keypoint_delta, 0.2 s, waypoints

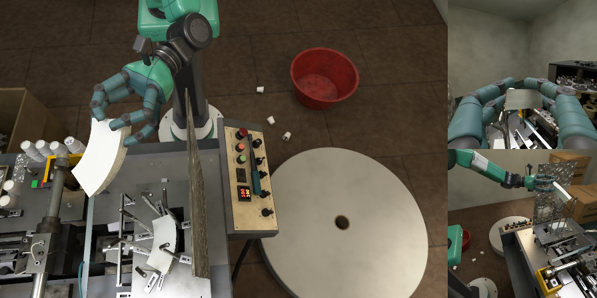R -192 431 242, -49 -5 -87, -87 1 49, 14, tips 18 -20 143, 18 11 141, -18 34 146, -18 -36 146. Camera 1832, 1 91 42, 100 -1 0

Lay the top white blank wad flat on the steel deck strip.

R515571521441518534459518542t500501500i500498500m500471491r500531491
